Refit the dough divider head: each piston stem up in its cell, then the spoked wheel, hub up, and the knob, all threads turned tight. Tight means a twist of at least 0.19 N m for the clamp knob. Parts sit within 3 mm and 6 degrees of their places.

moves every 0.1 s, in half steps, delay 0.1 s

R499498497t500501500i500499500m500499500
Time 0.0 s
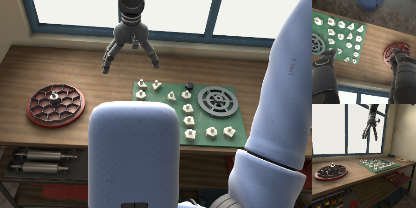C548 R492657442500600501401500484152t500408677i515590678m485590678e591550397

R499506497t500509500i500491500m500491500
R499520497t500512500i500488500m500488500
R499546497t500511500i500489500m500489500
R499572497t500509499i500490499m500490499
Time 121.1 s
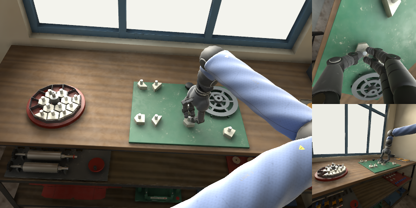C548 R559726443495599510456489589002t500486676i515514678m485507677e604617337

R492452499500498500500m500498499e496480501
R472430503500496500500i500491497e489468509
R446420512500494500500e478458524
R412436520500492500500e461444544
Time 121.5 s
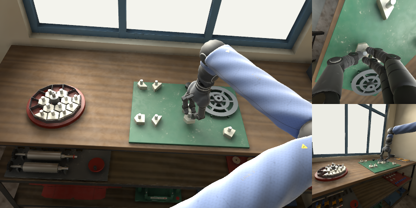C548 R555716444495599511455488588001t500486676i515514679m485505676e602611338

R387460525498490499500e448448563
R376480527498488499500e443468574
R373490529500488500500e443482574
R376496527500488500500e443490572
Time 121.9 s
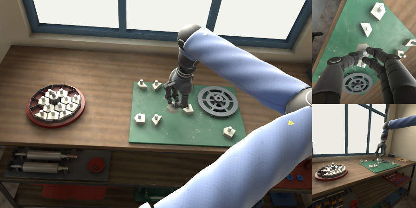C548 R532709450495599510448489585001t500486676i515514679m485505676e591602352

R374496527502486501500e439492573
R373496529502486501500e434496574
R373496529500488500500e431496572
R373496529499488502500e424496572
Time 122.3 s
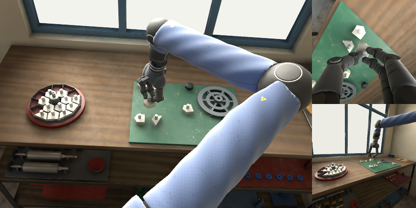C548 R506709456494599510440489580001t500486676i515514679m485505676e576599368

R374498527499486502500e424498568
R374496527502486501500e420500565
R373496529502486501500e417502564
R373496529502486501500e411502562
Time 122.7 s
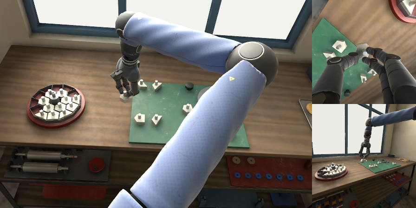C548 R480709462493599509433489573001t500486676i515514679m485505676e558598382

R373498529500488500500e408502559
R374498527500488500500e405504556
R374498527502488501500e401506552
R374500527502488501500e398510549
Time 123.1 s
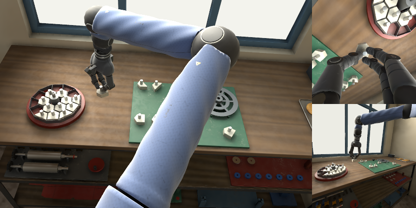C548 R454709469493599507426490567001t500486676i515514679m485505676e537597394

R378504528502490501500e397512545
R391514526501490503500e407520540
R410524519501492503500e423524532
R446532510
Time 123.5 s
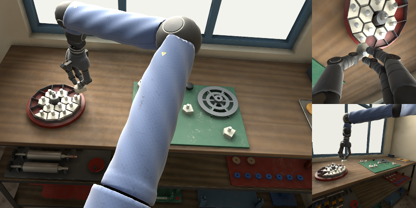C548 R430712475492599507422489561001t500486676i515514679m485505676e518600402

R476534503502498501500
R496524499
hold
hold
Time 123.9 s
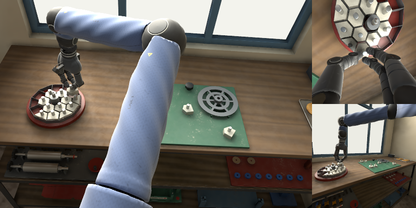C548 R425718476491599507421489560001t500486676i515514679m485505676e515603404

hold
hold
R498500499501496503500
R500502500501492504500
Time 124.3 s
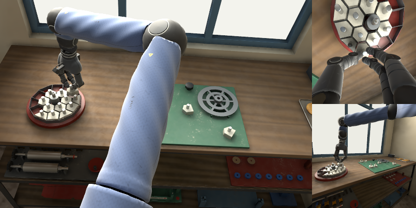C548 R425718476491599507420488559001t500486676i515514679m485505676e516604404

R501506498
R499508497501498503500
R497510497
R497510497
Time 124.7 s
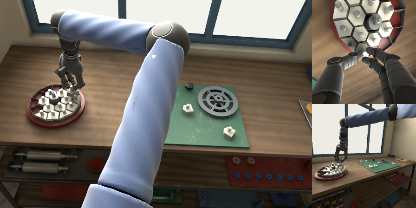C548 R425720476488599508419486557001t500486676i515514679m485505676e518605404

R497508497
R498508499
R498508499
R499510497
